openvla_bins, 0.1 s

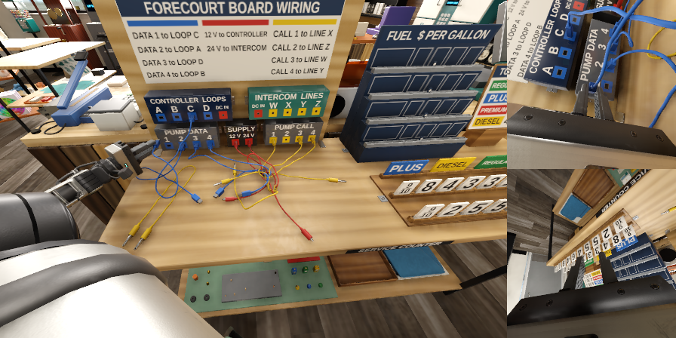R 493 108 222, 34 19 92, -85 -36 38, 27. L -347 -80 633, 55 -57 61, 0 73 68, 13. Base. Head 32 43. Camera 472, 0 -73 -68

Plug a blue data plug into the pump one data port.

128 128 128 128 128 128 64 129 129 129 128 128 128 1 128 128 128 128 128
